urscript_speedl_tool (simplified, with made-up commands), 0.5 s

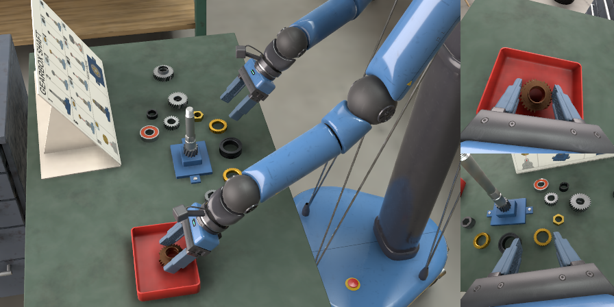R 32 1078 1198, -63 74 -22, -32 0 95, 61. L -98 1120 772, -66 74 -14, -21 0 98, 58. Base. Camera 1155, 2 72 69, 100 -3 0

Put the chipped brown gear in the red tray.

right: speedl(in_tool([0.000, 0.000, 0.000, 0.00, 0.00, 0.00]), a=5)
right: rq_move(90)
left: speedl(in_tool([-0.017, 0.000, 0.020, 0.00, 0.00, 0.00]), a=5)
left: rq_move(57)
set_base([0.000, 0.000, 0.000])
